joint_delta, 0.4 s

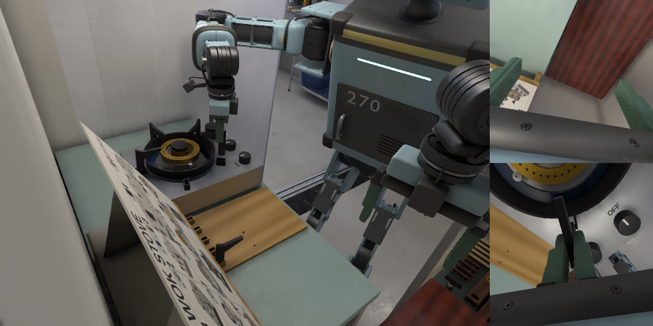R joints 105 68 -87 124 88 -90 -74, 390 -311 980, -1 0 -100, -76 -65 0, 8. L joints 124 36 -92 91 102 -96 55, 520 192 1099, 0 0 -100, 0 100 0, 110. Torso joints 461. Base. Camera 912 192 1426, -64 -50 -59, -66 75 8

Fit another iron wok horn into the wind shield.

R492499496499492508500492 B500500500
